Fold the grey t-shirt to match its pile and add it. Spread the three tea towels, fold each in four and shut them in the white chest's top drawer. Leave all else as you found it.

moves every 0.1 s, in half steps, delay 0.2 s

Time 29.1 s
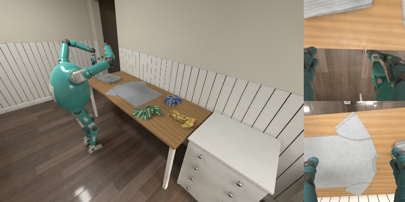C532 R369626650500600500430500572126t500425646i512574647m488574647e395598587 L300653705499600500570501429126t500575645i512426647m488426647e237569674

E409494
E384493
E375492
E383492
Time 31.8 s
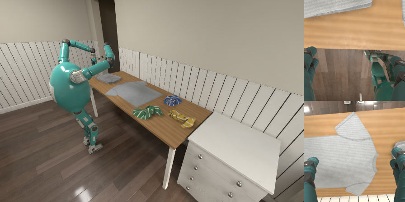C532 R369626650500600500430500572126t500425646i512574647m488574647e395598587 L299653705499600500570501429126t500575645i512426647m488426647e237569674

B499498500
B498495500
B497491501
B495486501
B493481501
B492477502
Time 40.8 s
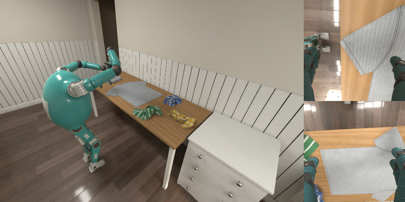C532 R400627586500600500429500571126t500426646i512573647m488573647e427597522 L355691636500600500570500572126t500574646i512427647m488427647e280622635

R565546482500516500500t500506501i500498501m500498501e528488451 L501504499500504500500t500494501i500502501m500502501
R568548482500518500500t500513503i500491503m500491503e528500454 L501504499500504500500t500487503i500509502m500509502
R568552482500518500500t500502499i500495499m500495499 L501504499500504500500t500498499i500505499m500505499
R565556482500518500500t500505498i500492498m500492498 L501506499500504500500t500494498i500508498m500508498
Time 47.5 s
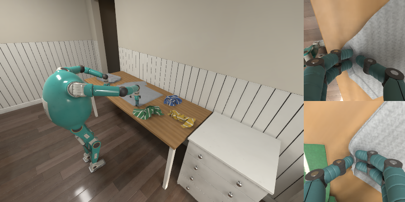C532 R465718568500600501499499600003t500490643i512510644m488510644e443637499 L357718634501600500583499556005t500511643i512489644m488490644e286636633

Rt500495502i500504502m500505502 Lt500504502i500496502m500495502
R500510500t500493502i500507502m500507502 L500508500t500507502i500494502m500493502
R500508500t500491502i500508502m500509502 L500506500t500508502i500492502m500492502
Ri500509503 Lt500508502i500492502m500492502
R501506499t500492503i500509503m500509503 L499506499t500508502i500492502m500492502
Rt500496502i500505502m500505502 Lt500503502i500496502m500496502
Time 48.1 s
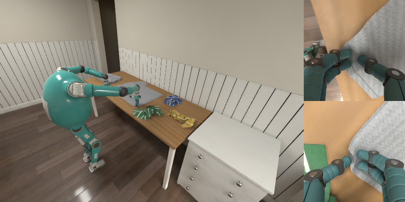C532 R465718568500600501499499600012t500485644i512513645m488514645e443637499 L357718634501600500583499556012t500515644i512486645m488486645e286636634

R500506500t500502500i500500501m500500501 Lt500498500i500500501m500500501
Rt500507498i500496499m500495499 L500506500t500494498i500504499m500504499
R500506500t500510496i500493498m500493498 Lt500492497i500506498m500506498
Rt500510496i500492498m500492498 L500504500t500492497i500506498m500506498
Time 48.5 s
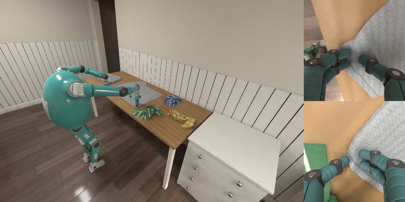C532 R465717568500600501499499600015t500483645i512515646m488515646e443637499 L357717634501600500583499556013t500515644i512485645m488486645e286636634

Rt500510496i500491498m500492498 Lt500491496i500507498m500507498
R500504497t500506498i500494499 L500504500t500494498i500505499
R500506497t500504499i500496499m500497499 Lt500497500i500503500m500503500
Rt500501500i500498500m500499500 L500504500t500502502i500500501m500500501
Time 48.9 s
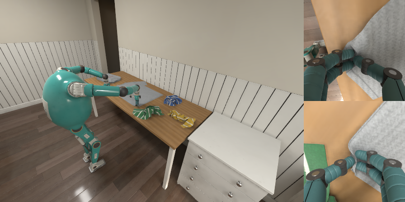C532 R465718568500600501499499600000t500493641i512509644m488508644e443637499 L357718634500600500583500556000t500505640i512493643m488493643e286636634

Rt500499501i500499500m500500501 L500506500t500504503i500498502m500498502
R500508497t500498502i500501501m500502501 L500508500m500497502
R499510499t500497502m500502501 Lt500504502i500497502
Ri500502501 Lt500504502m500497502
Rt500497501 Li500496502m500496502
Rt500498501i500501501 Lt500504502
Rt500501500i500499501m500500501
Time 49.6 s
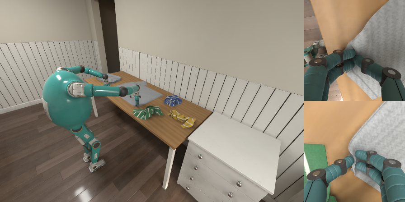C532 R465718568500600501499499600000t500491643i512508645m488508645e443637499 L357718634501600500583499556000t500508644i512492645m488492645e286636633

Rt500503499i500497500m500498500 L497508500t500505503i500495503m500495503
R500508497t500509496i500493498m500494498 L497506500t500500501i500498501m500499501
R500508497t500513494i500490496m500490496 Lt500495498i500503499m500503499
R500506497 Lt500491496i500506498m500506498
Rt500514493i500488496m500489496 L500506500t500490496i500507498m500507498
Rt500522487i500482492m500483492 L500504500t500484491i500512495m500512495
Rt500523486i500481491m500482491 Lt500480487i500516492m500516492
Rt500523485i500480490 Lt500481487i500517492m500515492
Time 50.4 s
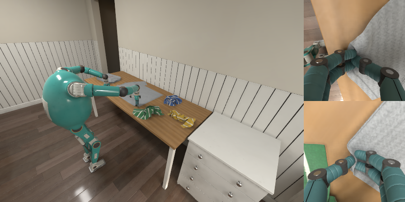C532 R465718568500600501499499600000t500493643i512508645m488507644e443637499 L357718634501600500583500556000t500502641i512496643m488497643e286636634

Rt500523485m500482490 Lm500515492
Rm500482491 Lt500482488
Li500516492
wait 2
R500502497 L500500500
R497498497 L499494499
R497492497 L499488499
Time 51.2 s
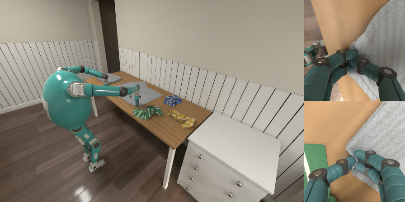C532 R465718567500600501499499600000t500494643i512507644m488506644e443637498 L357718634500600500583500556000t500500640i512498643m488500642e286636634

R497484497 L497484497t500482488
R497482497 L496482498
R494484497 L496482498t500482488
R496484496 L496482498
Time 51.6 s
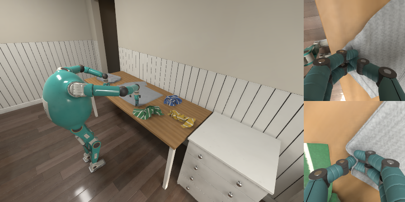C532 R464715567500600500499500600000t500494642i512507644m488506644e444636497 L357715634501600500583500556000t500499640i512498643m488500642e285635634

R497484497 L497482497i500516491
R497488497 L497488497m500514492
L499496499
R500500500
